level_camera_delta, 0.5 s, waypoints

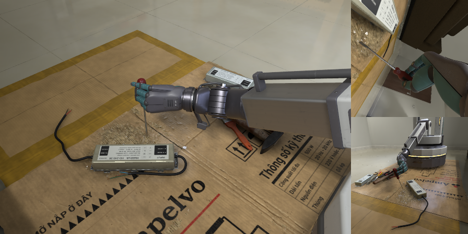R -92 494 627, -58 20 79, -81 -12 -57, 17, tips 14 29 125, 23 62 123, 6 62 127, -13 62 119, -27 82 106. Camera 655, 0 68 73, 100 0 0

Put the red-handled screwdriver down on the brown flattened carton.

R498502465530500500485t500520494i499493498m499489496r500500500l500499500
